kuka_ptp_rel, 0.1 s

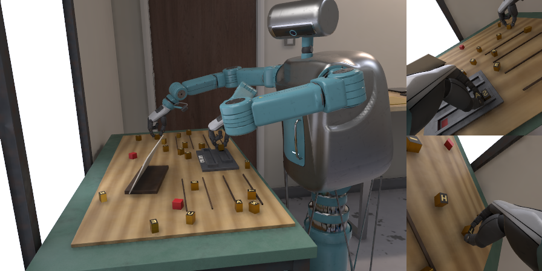R joints 99 63 -97 82 71 -44 6, 633 -432 35, 8 -25 -97, 95 31 0, 9, tips 16 29 125, 16 64 126, 6 43 74. L joints 89 1 -88 114 46 -96 114, 387 -117 52, -11 -26 -96, -99 1 11, 8, tips 15 -30 125, 15 -62 125, 6 -45 63. Torso joints 227. Base. Camera 587 1141 401, -10 -97 -24, -99 12 -4

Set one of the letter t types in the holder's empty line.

R: PTP_REL {A1 0.13, A2 0.10, A3 0.06, A4 0.18, A5 0.00, A6 -0.18, A7 0.03}
R: GRIP(0.0)
R: SET_thumb({thumb_x 0.0, thumb_y -1.3, thumb_z -0.9})
R: SET_index({index_x -0.1, index_y 2.0, index_z -0.8})
L: PTP_REL {A1 -0.06, A2 -0.55, A3 -1.22, A4 0.88, A5 -2.13, A6 -0.85, A7 1.26}
L: GRIP(0.0)
